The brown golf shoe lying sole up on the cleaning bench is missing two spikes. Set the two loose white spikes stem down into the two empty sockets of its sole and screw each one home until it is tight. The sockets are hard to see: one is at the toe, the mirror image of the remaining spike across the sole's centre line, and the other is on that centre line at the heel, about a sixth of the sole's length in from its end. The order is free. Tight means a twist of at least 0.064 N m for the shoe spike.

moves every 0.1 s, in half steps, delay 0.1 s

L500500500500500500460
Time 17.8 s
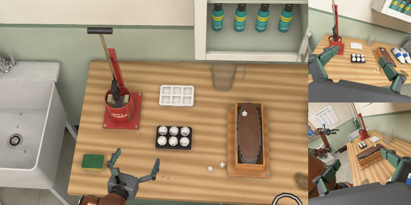C561 R635884419408530524529515594138e695920336 L455880402529539587595499469138e414932312

L512502509493496495460
L531508525483492487460
L559516542475488482460
L583526557471486480460
L599534559471484480460
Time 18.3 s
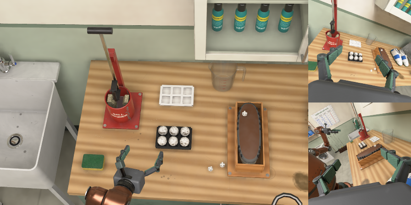C561 R635884419408530524529515594138e695920336 L462882407528546584596488474114e411926315

L608540554472482479460
R501498498 L613548541472482479460e497416574
L613554530471482480460e507424582
L611562517471480480462e518438588
L609566505471480480500e532456596
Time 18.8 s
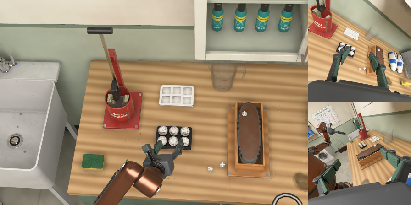C561 R635884419408530524529515594138e695919336 L486892417524561576595470493069e409906331

L607572496473480481500
L603576488473480481500
L600582478472478483500
L594584472472476485500
L589588468472476485500
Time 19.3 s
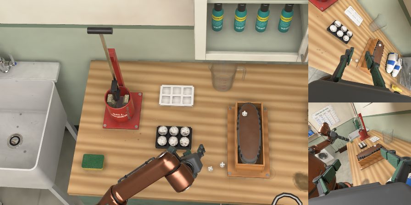C561 R635884419408530524529515594138e695919336 L509909415521573565590459518044e419902352

L582590465472476485500e565522570
L576594463473474487500e554506559
L571596461473474487500e551498552
L564588462474472490500e550500549
L551576468474472490500e543500540
